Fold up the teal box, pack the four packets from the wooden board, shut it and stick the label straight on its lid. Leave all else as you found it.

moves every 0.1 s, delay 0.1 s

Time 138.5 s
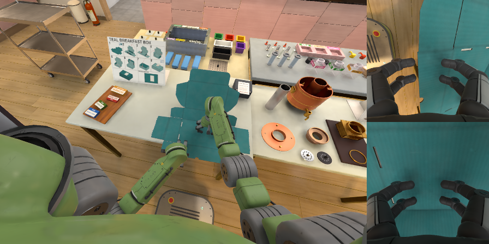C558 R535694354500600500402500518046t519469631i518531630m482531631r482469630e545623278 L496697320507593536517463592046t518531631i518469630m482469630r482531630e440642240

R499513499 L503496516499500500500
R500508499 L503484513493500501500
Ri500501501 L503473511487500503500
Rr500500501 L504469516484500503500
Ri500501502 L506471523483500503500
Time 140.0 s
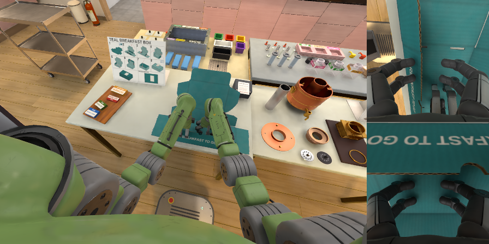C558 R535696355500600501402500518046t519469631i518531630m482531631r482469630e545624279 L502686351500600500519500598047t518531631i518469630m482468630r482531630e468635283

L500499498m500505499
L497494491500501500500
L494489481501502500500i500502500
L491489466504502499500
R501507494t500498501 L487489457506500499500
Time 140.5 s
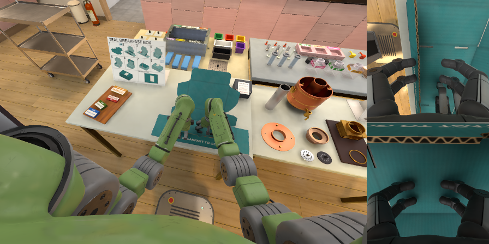C558 R535696355500600501402500518046t518469631i518531631m482531631r482469631e544624278 L499682343501600503521497598044t518531631i518471630m482472630r482531630e464637275

R505498492499495499500m500503502r500499502 L481481464504495499500i500499500m500501500
R510487489499489499500i500502502m500503501 L476473477501489500500i500498501m500499501
R515471489500482500500t501500500m500501500r500499500 L469481489497481501500m500497501
R519459487500477500500t501501499i500499498m500499498r500501498 L463495496495473502500i500498500m500497501
R517460482501473498500m500498499 L458503500495468503500m500497500
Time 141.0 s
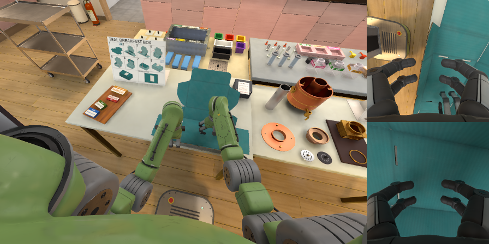C558 R540687350500600500400500498049t518468632i518533633m482534632r482468632e546623274 L487674332500600505499495600046t518531631i518470631m482471630r482531630e457636263

R512466478502471497500i500499498m500498499 L457506501495467504500i500499500
R503478474504469495500 L457507501495467504500m500499500
R496490471505468493500 L457507502495467503500
R494496468506467492500 L456508503495466503500
R494496469506467493500 L457508503495467504500
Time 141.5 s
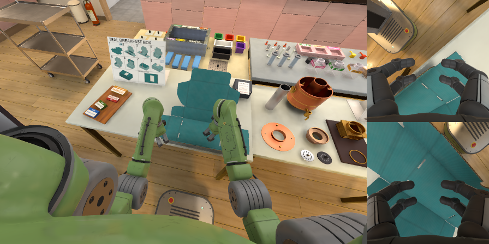C558 R543675336507599511421513440047t519468631i518532630m482531631r482469630e548622253 L461678334496600491434504575047t518531631i518469631m482469630r482531630e455631264

R493496469506467493500e502503477 L459508502496468504500e496490510
R493497469506467493500 L464510501497470504500
R494498469508468494500 L475515499499475503500
R495501472508472494500 L486520496501480503500
R497514481509482494500 L494522495502485503500
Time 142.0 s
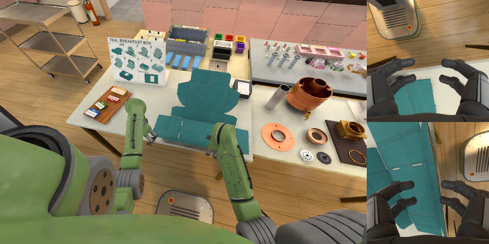C558 R540674322508596528467529410047t519468631i518532630m482531631r482469630e551624232 L445685334497599484407503536047t518531631i518469631m482469630r482531630e453630268

R499528490512491495500e510518469 L498520495503488502500e500505496
R501530500512496497500 L499513497502493501500
R502523507511499498500e503507491 L500504498501498501500e500506496
R501513506507500499500
hold
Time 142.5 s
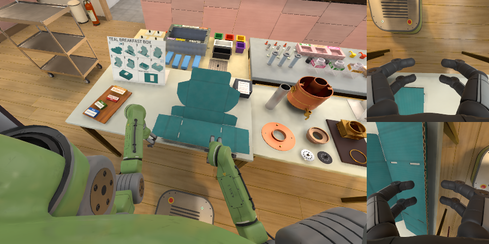C558 R540684321510588547482548414047t519468631i518532630m482531631r482469630e555628218 L444691333497599486402500521047t518531631i518469631m482469630r482531630e453631265

hold
hold
Rt500502500i500497500m500497500r500502500
Rt500504500i500495500m500495500r500505500
R500500500499501500500m500495500
Rt500506500i500495500m500495500r500505500
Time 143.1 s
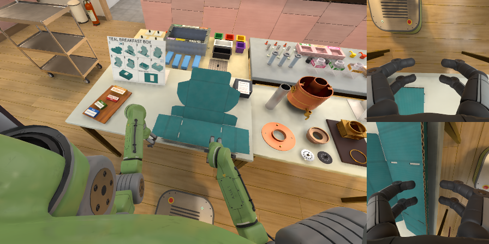C558 R540685321510588547481548414040t519472631i518528630m482528631r482473630e555628218 L444691333497599486402500521047t518531631i518469631m482469630r482531630e453632265

R500499500i500495500m500495500r500505500
Ri500495500m500495500r500505500
R501499499499500501500t500502500i500495500m500495500r500505500
Rt500502500i500495500m500495500r500505500
Rt500503500i500495500m500495500r500505500
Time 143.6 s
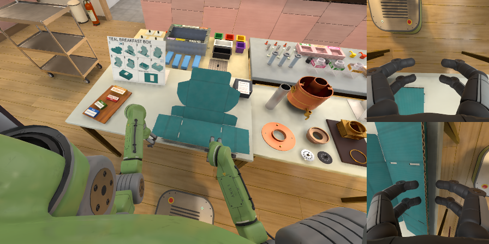C558 R540685321510588546481547414029t519477631i518522630m482521631r482479630e555628218 L444691333497599486402500522047t518531631i518469631m482469630r482531630e453632265

Rt500504500i500495500m500495500r500505500
R500500500499500500500t500504500i500495500m500495500r500504500
Rt500504500i500495500m500495500r500504500
Rt500504500i500495500m500495500r500504500
R500499500498500500500t500504500i500495500m500495500r500504500
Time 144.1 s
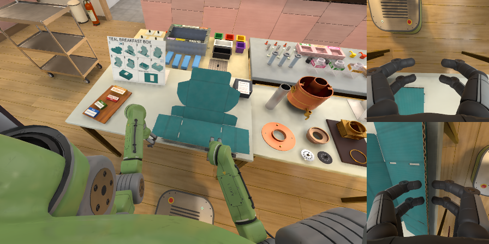C558 R540685322510589545481546413015t519483631i518514630m482513631r482486630e554628219 L444691333497599486402500522047t518531631i518469631m482469630r482531630e453632265

R501499502493500501500t500504500i500495500m500495500r500505500
R501499505488500503500t500504500i500495500m500495500r500505500
R501498507485500504500t500505500i500495500m500495500r500505500
R502497508483500504500t500505500i500495500m500501500r500505500
R502498508482500503500t500505500i500499500r500499500
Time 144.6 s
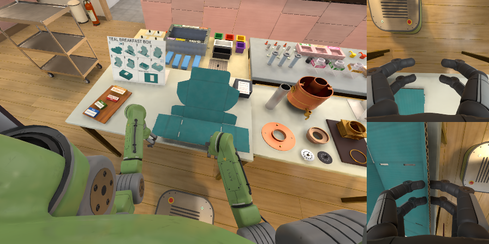C558 R540685324506596527479528406003t519489631i518508631m482508631r482491631e551627229 L444691333497599486402500522047t518531631i518469631m482469630r482531630e453632265

R502498508482500503500t500505499i500500499m500501499
R502498507484500504500t500503498i500493496m500493496r500506497
R502498505486500504500t500509493i500481487m500481488r500517490
R501498502492500502500t500515488i500472478m500472479r500525481
R500499500t500518486i500471475m500472477r500527478
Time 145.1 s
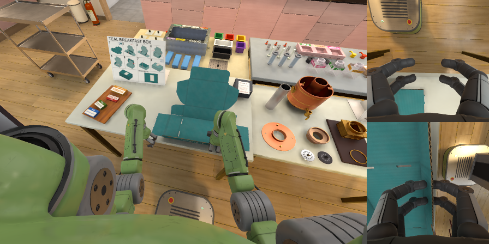C558 R541684327499600498479498402000t519492630i518507631m482508630r482492630e549623250 L444691333497599486402500522047t518531631i518469631m482469630r482531630e453632264

Ri500473477m500475479
hold
L502500499
R500501499499500500500 L511500498
R500502499 L521501497501499500500
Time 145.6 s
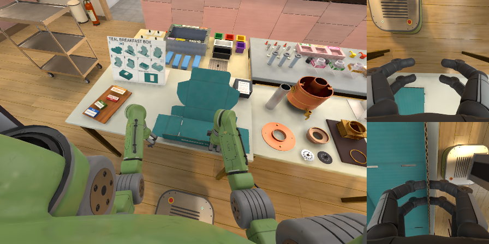C558 R541684327499600497479497402000t519492630i518506630m482507630r482492630e549622252 L446691332497599486402500522047t518531631i518469631m482469630r482531630e453632264

L528504500503499499500
L529506507505499499500
L523504520507500498500
L518501531509500497500
L521500533507500498500
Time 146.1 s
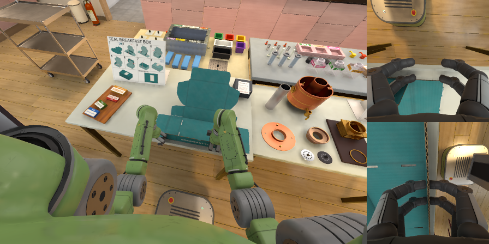C558 R541684327499600497479497402000t519492630i518506630m482507630r482492630e548622252 L458693339498600495402500520047t518531631i518469631m482469630r482531630e454633265

L527499529504500499500
Rt499517486i500473478m500475481r500528477 L534499521
L538499513
L541499506
L540499501
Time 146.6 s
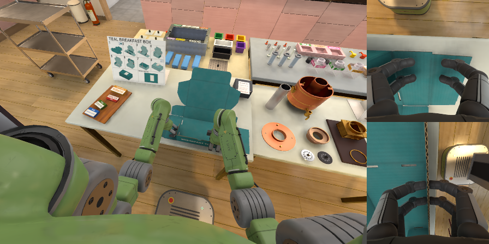C558 R541684327499600497478497402000t518493630i518506630m482507630r482492630e549622252 L475693351499600499402500521046t518531631i518470631m482469630r482531630e458632275

L534499496
L525499492
L513499494
Li500499500
R500502499
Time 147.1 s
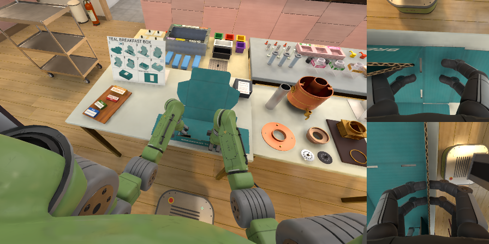C558 R541684327499600497479497402000t518493630i518506630m482507630r482492630e548622252 L488693349500600500402500520046t518531631i518469631m482469630r482531630e462631277

Li500499500
L498499500i500499500
L491498507
L480497515
L467495521
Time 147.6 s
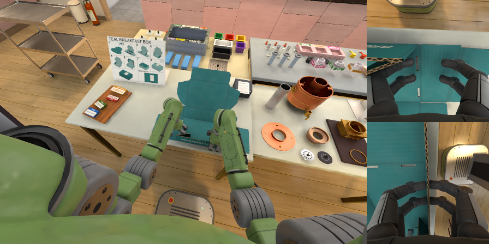C558 R541684327499600497479497402000t517493630i518506630m482507630r482492630e548622252 L486693352500600500402500520047t518531631i518468631m482469630r482531630e462630278

L457493524
L453493523501501500500
Rt501517485r500528476 L453494524503501500500
L461496532505500500500i500501500
L471497542508499499500
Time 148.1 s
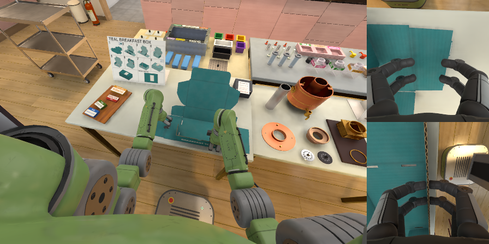C558 R541684327499600497479497402000t518493630i518506630m482507630r482492630e549622252 L461690368501600503402501521047t518531631i518468631m482469630r482531630e456628289

L479498549510500499500
L485498551511500499500
L496497552511499501500
L506496552512499503500
L514496552512499504500
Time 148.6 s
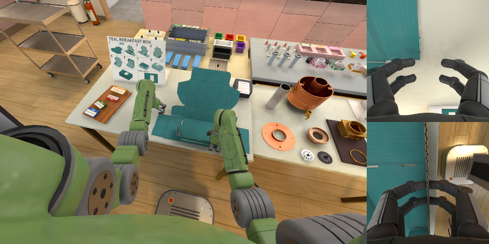C558 R541684327499600497479497402000t518493630i518506630m482507630r482492630e549622252 L455689396501598521402497520046t518531631i518469631m482469630r482531630e454623306

L520496548511498505500
L530498534509498504500
Rm499475482r500528475 L536500516
L525495491499501500500
L510487472494501498500
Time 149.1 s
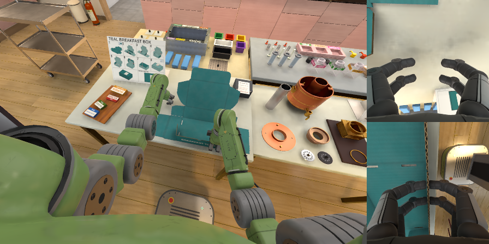C558 R541684326499600497479497402000t518493630i518506630m482507630r482492630e548622251 L467688411496595530402490517046t518531631i518469631m482469630r482531630e460616316

L505485461493501497500e497515477
L507486459494501496500
L516500459496502496500i500497500
L526514461498502496500i500492502
L532526464i500487504
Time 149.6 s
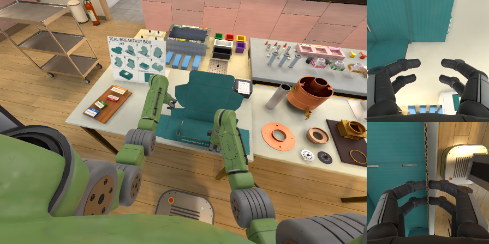C558 R541684327499600497478497402000t519493630i518507630m482506630r482492630e549622252 L472681393503597523402498520034t518531631i518481626m482469630r482531630e460623304

L536534469499500500500i500480507
Rt500516486i500471476m500475478r500528478 L540534471499500501500i500472511
L543533472i500464514
L540518485i500483505
L536514486i500501499m500489503
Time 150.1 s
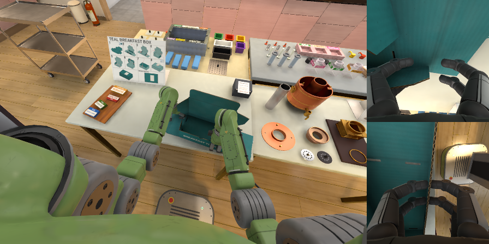C558 R542684326499600496476496403000t519496629i518510632m482506630r482491630e549622252 L489689381509597523402504520052t518531631i518463632m482481627r482531630e463629293

L526512487i500505498m500482505
Rt499513489i500468474 L515511487i500505498m500478506
Li500503499m500474506
Lm500471506
L510511488m500468506
L502510491m500465505
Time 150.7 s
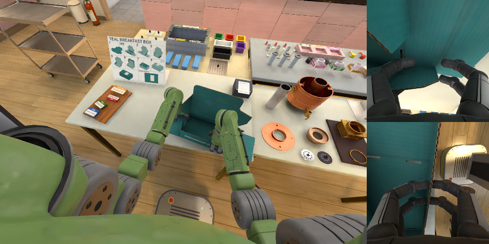C558 R543684326499600496476496403000t519497628i518511632m482507630r482491630e549622251 L494689381510597523402506518046t518531631i518470630m482484627r482531630e466629293

L492508495m500464504
L483506500m500467501
L476503504i500499500m500474500
L472500508m500485499
L470497512m500500499
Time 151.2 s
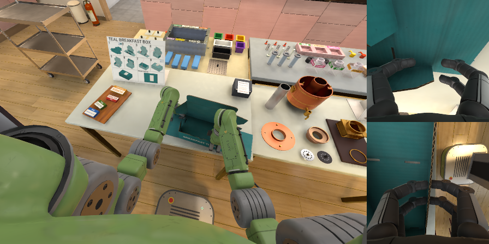C558 R541684327499600496477496403000t519494628i518508632m482507631r482493631e548622252 L484690383506597521402502520046t518531631i518470630m482452633r482531630e462628295

Ri500472476m500473477 L468497512m500513498
L466498513m500516497
L465499514m500517498
L466499516m500512498
L469500524502500500500m500504500
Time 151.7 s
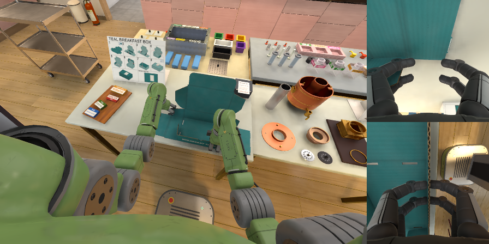C558 R541684327499600497479497402000t519494628i518508632m482507631r482493630e548622252 L468690390505597522402500521046t518531631i518469630m482466631r482531630e458626299

L476500533504500500500
L490500540506500500500m500498501
L503500543507500499500
L510499537507500499500
L512499527505500499500
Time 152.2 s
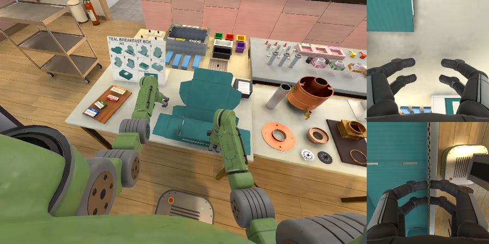C558 R541684326499600497479497402000t519494628i518508632m482507631r482493630e549622251 L459690409506596528402500521046t518531631i518469630m482469631r482531630e454618315

L509499513503499500500
hold
L501499498501500500500
Ri500472477m500473476
L502499499
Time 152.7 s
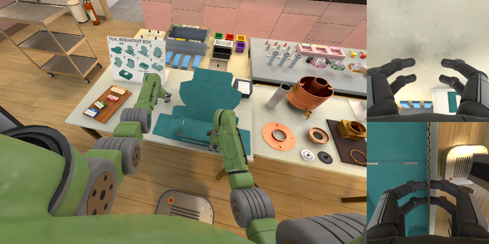C558 R541684326499600497479497402000t519494628i518508632m482507631r482493630e548622251 L462690416507594533402500521046t518531631i518469630m482469631r482531630e455613320

L512500498
L523500496500501500500
L532501492499502500500
L533502485497502501500
L517504473494501502500
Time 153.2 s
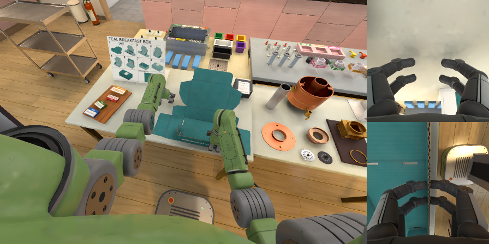C558 R541684326499600497479497402000t519494628i518508632m482507631r482493630e548622251 L470691415507594532403500522046t518531631i518469630m482469631r482531630e459614319

L499504464492501502500
L492504458493500501500
L494501457
L504497458e498524461
Ri500473478 L514494462i500499500e502519466
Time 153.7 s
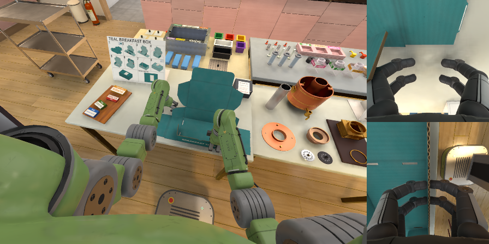C558 R541684326500600497479497402000t519494628i518508632m482507631r482493630e548622251 L473692396505597523403500523046t518531631i518469630m482469631r482531630e460623305

L525491469499501500500
L534490478
L539496482
L538503485
L533507490
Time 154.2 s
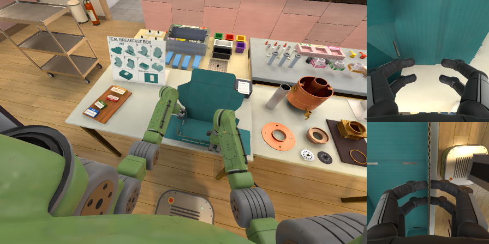C558 R541684327500600497479497402000t519494628i518508632m482507631r482493630e548622252 L489689380505597522403500524047t518531631i518468630m482470631r482531630e465629292

L526509494m500498500
L514505497
L504501498m500498500
Lm500498500
L500500499
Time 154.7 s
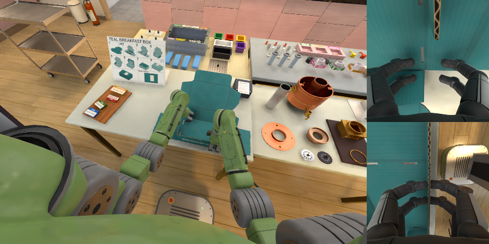C558 R541684327499600497478497402000t519494628i518508632m482507631r482493630e548622252 L498692378505597522403500524047t518531631i518468630m482469630r482531630e467629292

L498500499m500498500
L490499495499500500500
L479498490497500501500
L465497485494500501500
L456495484492501500500m500500501
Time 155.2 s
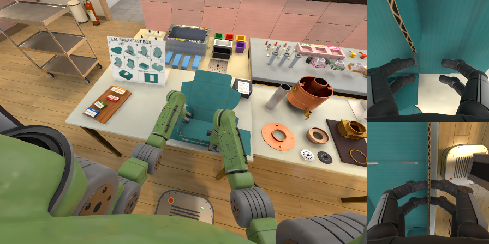C558 R541684327499600497478497402000t519494628i518508632m482507631r482493630e548622252 L491692375505598519403500524047t518531631i518468630m482468630r482531630e465630290

L451496489489501496500m500501500
Ri500473479m500473475r500526477 L451496496487501493500m500501500
R500501499 L458495497486500491500m500501500
L467492495486500490500
L475489491485499489500
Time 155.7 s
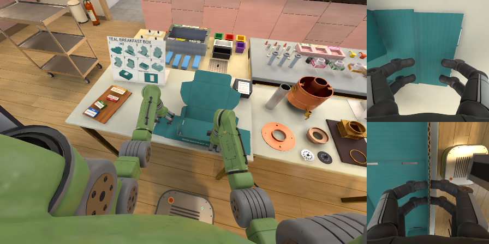C558 R541684326500600497478497402000t519494628i518508632m482507631r482493630e549622252 L466689369519598494405520523047t518531631i518468630m482468631r482531630e454625296

L481486487485498489500
L484485485486498490500
L486486485486498490500
L488487486486498490500
L490488487488499491500
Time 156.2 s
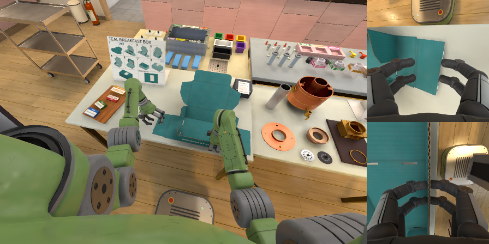C558 R541684327500600497478497402000t519494628i518508632m482507631r482493630e548622252 L458682362537589472410541512047t518531631i518468630m482468631r482531630e447617303

L494492492493500495500
hold
hold
hold
hold
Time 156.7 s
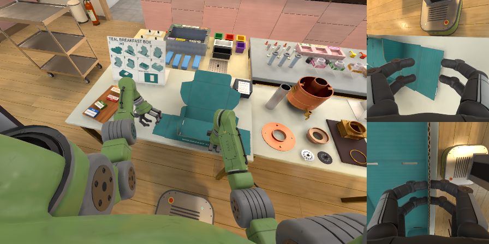C558 R541684326500600497478497402000t519494628i518508632m482507631r482493630e549622251 L456679359543583465413548508047t518531631i518468630m482468631r482531630e444612307

hold
L501499500
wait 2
Ri500473480m500473474r500527476
hold
R501500499 L501501499
R501496501496499501500 L501506498
R501490504493500502500 L501512497499499500500
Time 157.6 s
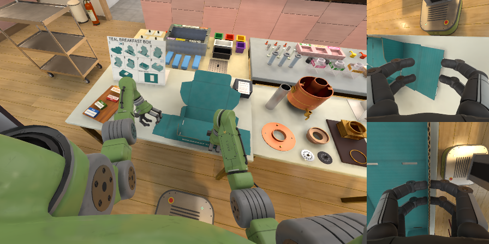C558 R541684326500600497478497402000t519494629i518508632m482507631r482493630e549622252 L457680360543583465413548508047t518531631i518468630m482468631r482531630e444612307

R502486506491500503500 L501515497
R502485506490500503500 L501514498499500501500
R502485506490500503500 L501508498
R502485506490500503500
R502485505491500503500
